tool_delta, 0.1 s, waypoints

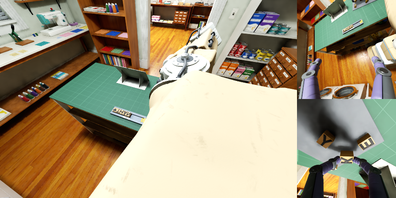R 103 595 619, -5 94 35, -99 0 -15, 27, tips 0 -22 145, 0 22 146. L -274 254 -28, -4 77 63, 76 43 -48, 126, tips 0 75 146, 0 -74 147. Base. Head -70 50. Camera 1505, 0 77 64, 100 0 0

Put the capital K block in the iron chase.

R517530466499500485486t500526489i500462480 L500500500500500500500 B500500500 E502500
